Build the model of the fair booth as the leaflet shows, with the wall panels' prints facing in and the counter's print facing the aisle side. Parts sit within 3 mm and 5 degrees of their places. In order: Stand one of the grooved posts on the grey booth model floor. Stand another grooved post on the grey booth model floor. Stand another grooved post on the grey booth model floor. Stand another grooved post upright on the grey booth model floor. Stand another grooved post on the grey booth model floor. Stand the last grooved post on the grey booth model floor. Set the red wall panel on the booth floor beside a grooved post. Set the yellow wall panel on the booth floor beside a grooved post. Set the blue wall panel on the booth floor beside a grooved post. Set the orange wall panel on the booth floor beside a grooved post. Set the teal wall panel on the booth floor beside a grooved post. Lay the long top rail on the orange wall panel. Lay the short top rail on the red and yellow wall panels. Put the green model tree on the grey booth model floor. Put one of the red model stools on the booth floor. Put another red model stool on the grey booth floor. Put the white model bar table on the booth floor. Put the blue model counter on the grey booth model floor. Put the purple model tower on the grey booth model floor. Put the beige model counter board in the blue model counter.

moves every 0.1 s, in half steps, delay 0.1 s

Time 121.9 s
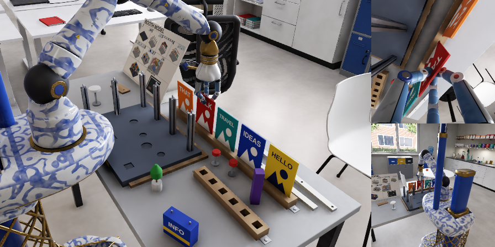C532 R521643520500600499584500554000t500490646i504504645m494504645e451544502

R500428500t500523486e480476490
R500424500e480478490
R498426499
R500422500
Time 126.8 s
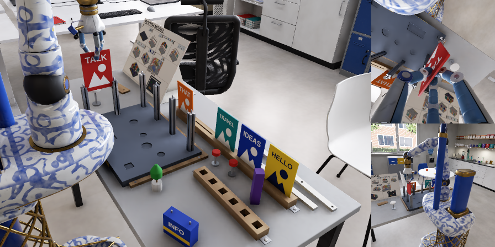C532 R420610538501600499446502584000t500490646i504504645m494504645e409514465

R500540500
R500562500
R500576500
R500582500e488510549
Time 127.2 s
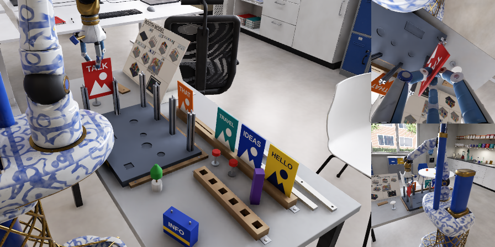C532 R420621538501600499446502584000t500490646i504504645m494504645e409515469

R500582500e487514553
R500576500
R501564498
R501542498
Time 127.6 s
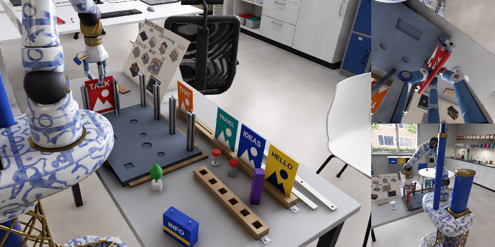C532 R420638538501600498446502584000t500490646i504504645m494504645e407518481

R500522500
hold
R501502498
hold
